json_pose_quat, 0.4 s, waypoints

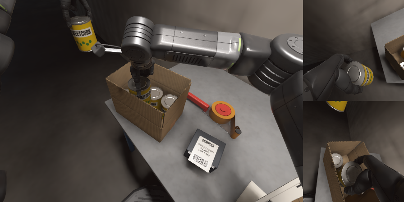R 471 88 241, -14 -2 -99, 98 12 -14, 79, tips 16 2 125, 23 96 126, 6 96 125, -10 43 56, -22 42 51. L 654 342 385, -13 5 -99, -92 37 14, 79, tips 15 -2 125, 23 -95 126, 6 -96 126, -10 -43 56, -22 -42 51. Base. Head 5 47. Camera 103 9 596, 63 6 -77, 9 -100 0
{"right": {"position": [0.471, 0.088, 0.241], "rotation": [0.046, -0.662, -0.746, 0.052], "gripper": 0.079, "thumb": [0.016, 0.002, 0.125], "index": [0.023, 0.096, 0.126], "middle": [0.006, 0.096, 0.125], "ring": [-0.010, 0.043, 0.056], "little": [-0.022, 0.042, 0.051]}, "left": {"position": [0.654, 0.342, 0.385], "rotation": [0.040, 0.557, -0.828, -0.056], "gripper": 0.079, "thumb": [0.015, -0.002, 0.125], "index": [0.023, -0.095, 0.126], "middle": [0.006, -0.096, 0.126], "ring": [-0.010, -0.043, 0.056], "little": [-0.022, -0.042, 0.051]}, "base": [0.000, 0.000, 0.000], "head": [0.089, 0.820]}

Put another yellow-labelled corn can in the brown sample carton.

{"right": {"position": [0.470, 0.089, 0.163], "rotation": [0.047, -0.662, -0.746, 0.052], "gripper": 0.064, "thumb": [0.017, 0.031, 0.123], "index": [0.021, 0.079, 0.127], "middle": [0.006, 0.082, 0.124]}, "left": {"position": [0.653, 0.342, 0.387], "gripper": 0.064, "thumb": [0.016, -0.033, 0.123], "index": [0.022, -0.077, 0.126], "middle": [0.006, -0.081, 0.125], "ring": [-0.011, -0.042, 0.056], "little": [-0.022, -0.041, 0.051]}}
